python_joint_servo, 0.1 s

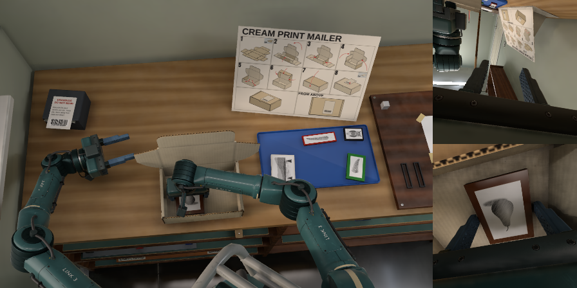R joints 66 -7 -85 66 -115 87 -107, 436 109 17, 0 0 -100, 0 100 0, 94. L joints 81 50 -121 55 25 78 56, 558 269 157, 22 -97 -4, 98 22 0, 54. Torso joints 395. Base. Camera 63 62 1298, 39 -4 -92, -10 -100 0
right.servo_j([1.156, -0.119, -1.490, 1.157, -2.001, 1.519, -1.872])
right.gripper.move(0.094)
left.servo_j([1.421, 0.872, -2.119, 0.957, 0.432, 1.355, 0.977])
left.gripper.move(0.054)
torso.move(0.395)
base.move(0.000, 0.000, 0.000)

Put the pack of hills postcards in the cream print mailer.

right.servo_j([1.183, -0.112, -1.473, 1.189, -1.981, 1.550, -1.857])
